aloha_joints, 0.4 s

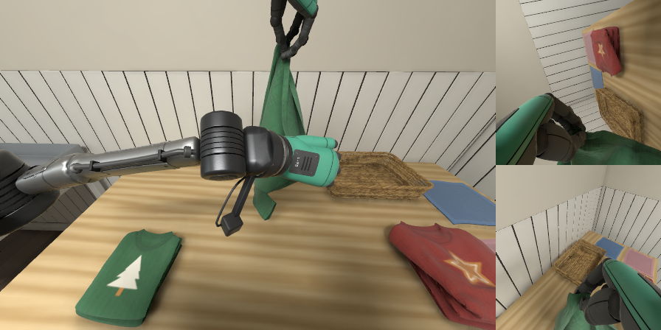R joints 150 3 -120 56 103 -99 124, 585 -72 531, 46 13 -88, 21 -98 -4, 0, tips 5 54 118, 18 48 122, 4 61 128, -12 49 121, -27 51 109. L joints 92 32 -75 127 53 -47 -28, 419 -130 329, 82 -33 -47, 39 92 2, 0, tips 16 -47 121, 19 -60 126, 4 -53 124, -13 -50 122, -27 -53 109. Torso joints 257. Base. Head 0 29. Camera 141 0 527, 82 0 -57, 0 -100 0
[1.612, 0.553, -1.315, 2.212, 0.916, -0.822, -0.486, 0.00, 0.016, -0.047, 0.121, 0.019, -0.060, 0.126, 0.004, -0.053, 0.124, -0.013, -0.050, 0.122, -0.027, -0.053, 0.109, 2.613, 0.044, -2.098, 0.976, 1.793, -1.733, 2.170, 0.00, 0.005, 0.054, 0.118, 0.018, 0.048, 0.122, 0.004, 0.061, 0.128, -0.012, 0.049, 0.121, -0.027, 0.051, 0.109, 0.257, 0.000, 0.000, 0.000, -0.001, 0.498]

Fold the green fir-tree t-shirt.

[1.671, 0.775, -1.240, 2.238, 1.519, -0.737, -0.963, 0.00, 0.019, -0.071, 0.108, 0.020, -0.038, 0.117, 0.004, -0.046, 0.121, -0.013, -0.050, 0.122, -0.027, -0.053, 0.109, 2.583, 0.063, -2.025, 1.016, 1.753, -1.648, 2.310, 0.00, 0.019, 0.071, 0.108, 0.019, 0.038, 0.118, 0.005, 0.045, 0.120, -0.012, 0.049, 0.121, -0.027, 0.051, 0.109, 0.257, 0.000, 0.000, 0.000, -0.001, 0.499]
